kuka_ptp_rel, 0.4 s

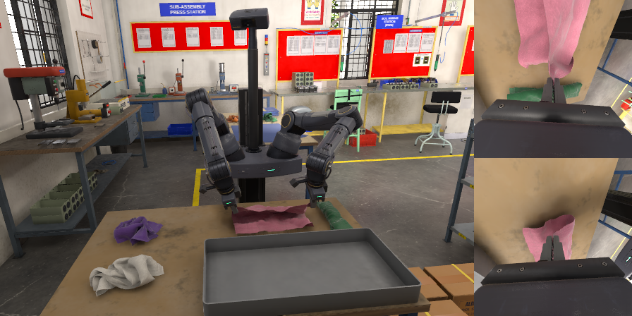R joints 1 58 -1 77 -4 66 97, 493 -145 84, -35 25 -90, -93 -1 36, 2. L joints 22 69 46 76 -60 89 -50, 491 172 85, -36 8 -93, -93 -1 36, 2. Torso joints 579. Base. Camera 1583 -213 665, -95 7 -32, 8 100 -3

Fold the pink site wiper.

R: PTP_REL {A1 0.78, A2 9.34, A3 -0.50, A4 -13.96, A5 0.57, A6 9.27, A7 -0.12}
R: GRIP(0.0)
L: PTP_REL {A1 -3.73, A2 7.15, A3 -2.44, A4 -13.89, A5 0.63, A6 5.02, A7 -6.77}
L: GRIP(0.0)
